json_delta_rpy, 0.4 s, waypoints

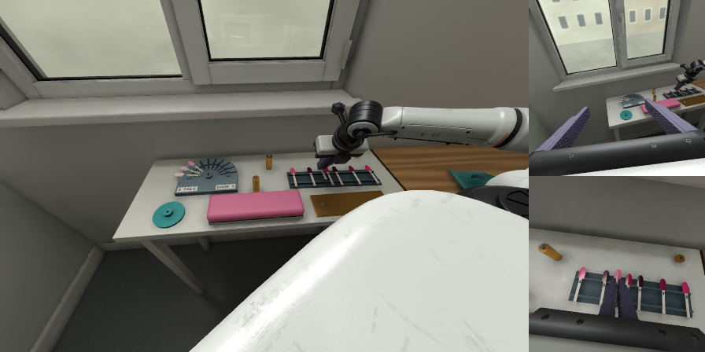R 360 -502 60, 37 -27 -89, -59 -81 0, 6. L 327 237 367, 70 -64 -32, -67 -74 2, 128. Base. Head -40 45. Camera 133 -52 467, 55 -45 -71, -64 -77 0

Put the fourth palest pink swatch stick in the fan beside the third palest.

{"right": {"position": {"x": 45.9, "y": 39.9, "z": 40.0}, "rotation": {"roll": 0.0, "pitch": 0.1, "yaw": 0.0}, "grip": 0.00}, "left": {"position": {"x": 0.5, "y": 0.1, "z": -0.5}}, "base": {"forward": -0.1, "left": 0.1, "turn_left": 0.0}, "head": {"pan": 0.1, "tilt": 0.0}}
